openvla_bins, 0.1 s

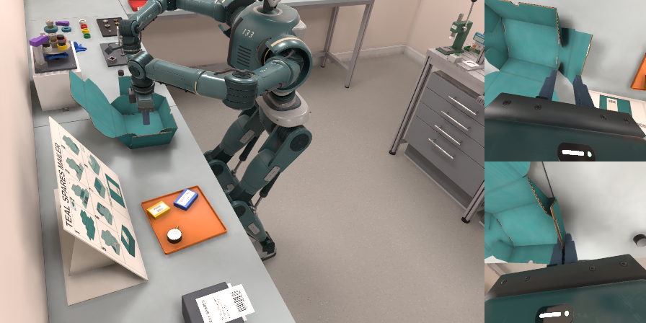R -414 -302 1580, 0 89 45, -34 -42 84, 2. L -309 -145 1294, -13 60 79, 24 79 -56, 33. Base. Camera 915, 8 -76 -64

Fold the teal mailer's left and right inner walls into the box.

128 128 128 128 128 128 0 116 131 134 126 134 133 77 128 128 128
